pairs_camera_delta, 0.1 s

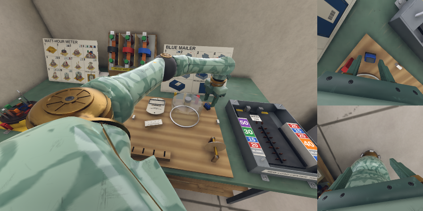R 216 839 467, -1 72 69, -13 69 -72, 110. L 287 -22 669, 0 72 69, 34 65 -68, 48. Base. Head 58 44. Camera 1369, 0 -72 -69

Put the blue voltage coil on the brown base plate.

R: position x=+0 y=+0 z=+0 | L: position x=-1 y=+11 z=+11 rotation rx=+0.5 ry=-0.4 rz=-1.0 | base forward=+0 left=+0 turn_left=+0.0
